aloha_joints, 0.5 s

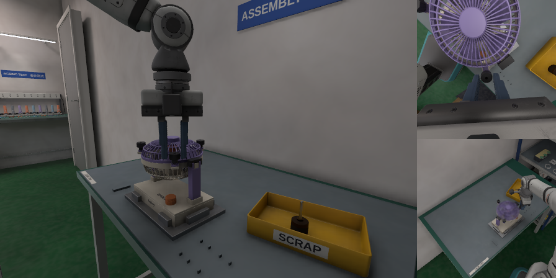R joints 43 13 107 0 61 -82, 399 -321 169, -1 0 -100, 63 -78 0, 26. Torso joints 372. Base. Camera 98 -593 275, 83 53 -19, 54 -84 1
[0.755, 0.228, 1.861, -0.007, 1.057, -1.431, 0.24, 0.372, 0.000, 0.000, 0.000]

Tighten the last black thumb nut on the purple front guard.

[0.756, 0.236, 1.852, -0.003, 1.057, -2.219, 0.09, 0.372, 0.000, 0.000, 0.000]
